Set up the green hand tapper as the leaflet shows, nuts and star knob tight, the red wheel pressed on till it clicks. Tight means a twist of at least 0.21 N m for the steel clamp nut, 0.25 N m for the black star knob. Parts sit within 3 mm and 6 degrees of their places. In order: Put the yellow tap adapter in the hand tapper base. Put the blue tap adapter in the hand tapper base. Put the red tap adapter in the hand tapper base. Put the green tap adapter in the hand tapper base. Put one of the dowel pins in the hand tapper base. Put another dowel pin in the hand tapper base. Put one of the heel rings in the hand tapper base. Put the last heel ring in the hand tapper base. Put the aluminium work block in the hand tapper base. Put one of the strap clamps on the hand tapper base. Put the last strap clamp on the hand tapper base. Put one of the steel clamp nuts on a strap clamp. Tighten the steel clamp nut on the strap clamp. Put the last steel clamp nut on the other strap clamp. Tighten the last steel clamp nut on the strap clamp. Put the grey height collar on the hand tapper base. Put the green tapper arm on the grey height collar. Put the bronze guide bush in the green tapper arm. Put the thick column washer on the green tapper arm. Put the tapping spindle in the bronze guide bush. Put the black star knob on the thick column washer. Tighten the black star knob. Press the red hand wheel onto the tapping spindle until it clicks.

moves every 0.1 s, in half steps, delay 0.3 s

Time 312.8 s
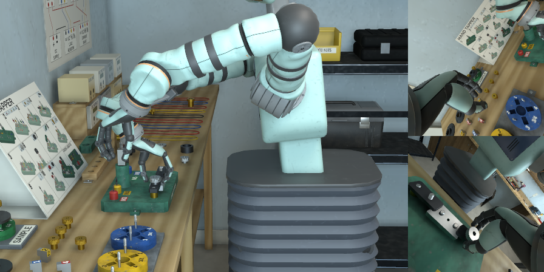C515 R463640666500600500600500494033t512516605i520562605m505562605e474586728 L451602591500600500592500461019t513477605i520445605m505445605e541535577

Rt500506500i500495500
Rt500506500i500495500m500495500
Rt500500499m499500500
Ri500495500
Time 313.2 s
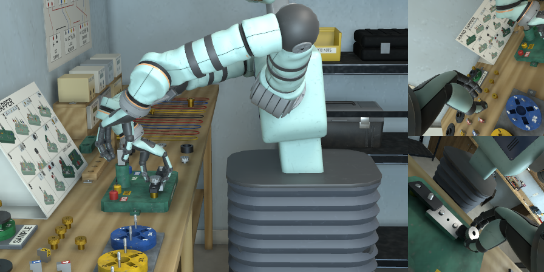C515 R463640666500600500600500494025t513521605i520558605m506558605e474586728 L451602591500600500592500461019t513477605i520445605m505445605e541535577

Rt501506499i500499500m500498499
Rt501511498i499497499m500495499
R504498503500518500500t501510498i499498499m500496499
R504498503500560502500t501510498i499497499m500496499e482522562
R504498503500594502500t501511498
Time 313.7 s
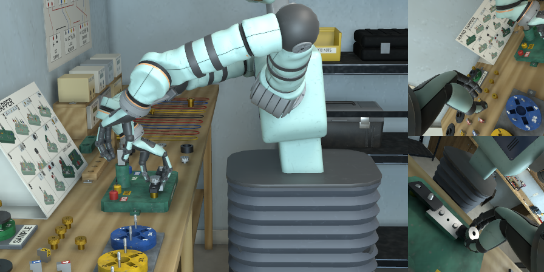C515 R464640666500600500600500494023t513521605i520556606m505557605e474586728 L451602591500600500592500461019t513477605i520445605m505445605e541535577

R503498505498606500500t501512497i499496499m500496498
R502498502498608500500t502513496i499495498m500495498
R502498502498610502500m500494498
R502498502498608502500t503512497
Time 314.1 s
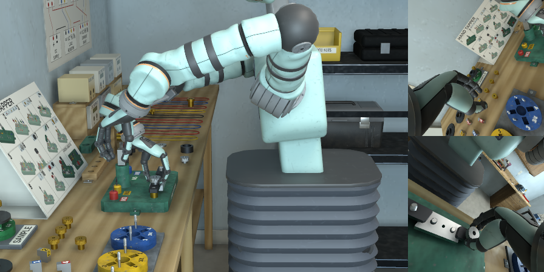C515 R463640666499600502584502445021t512522605i520556605m505556605e469590746 L450602591500600500592500461019t513477605i520445605m505445605e541535577

R502498502498602502500i499494499
R504498503498598500500
R504498503498596500500e497458495
R504498503498594502500
